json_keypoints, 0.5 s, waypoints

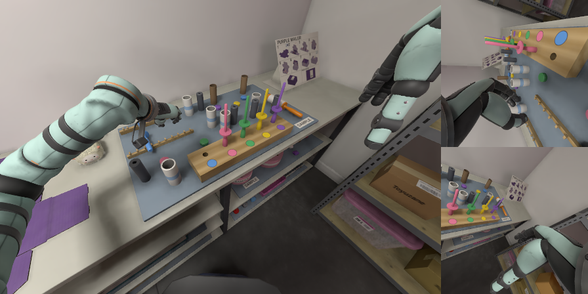R 331 -160 1206, -3 0 -100, 86 -51 -3, 81, tips 13 -10 103, 18 89 104, 3 90 105. L 561 192 1006, 46 36 -82, -62 79 0, 25, tips 13 -21 104, 18 -58 105, 4 -58 105. Base. Head 3 36. Camera 183 4 1304, 68 4 -73, 4 -100 -1
{"right": {"points": [334.6, -160.7, 1325.8, 288.0, -134.5, 1207.1, 374.6, -185.7, 1204.5], "thumb": [12.6, -10.3, 103.3], "index": [17.8, 89.0, 104.3], "middle": [3.4, 89.6, 105.3]}, "left": {"points": [506.4, 149.7, 1103.8, 547.2, 210.2, 1005.9, 574.9, 174.7, 1005.9], "thumb": [12.8, -20.6, 104.1], "index": [17.7, -58.4, 105.2], "middle": [3.8, -58.2, 104.9]}, "base": [0.0, 0.0, 0.000], "head": [0.045, 0.624]}

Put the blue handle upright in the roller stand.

{"right": {"points": [334.8, -160.3, 1325.8, 288.2, -134.0, 1207.2, 374.7, -185.2, 1204.5]}, "left": {"points": [612.3, 316.3, 1101.7, 609.6, 342.5, 982.5, 636.8, 306.3, 982.5], "thumb": [12.9, -20.4, 104.1], "index": [17.7, -58.5, 105.2], "middle": [3.8, -57.8, 104.9]}, "head": [0.045, 0.622]}
